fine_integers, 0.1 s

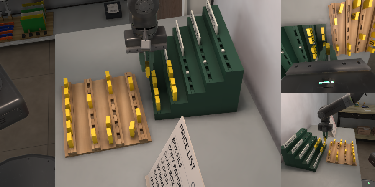R 497 -320 155, -1 0 -100, -88 47 1, 11. Base. Camera 49 -1020 901, 36 60 -72, 82 -57 -6
49656,-31973,15546,16168,-26870,-52,1084,0,0,0

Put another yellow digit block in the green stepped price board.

55685,-32117,16127,15972,-26984,-73,0,-1,2,0
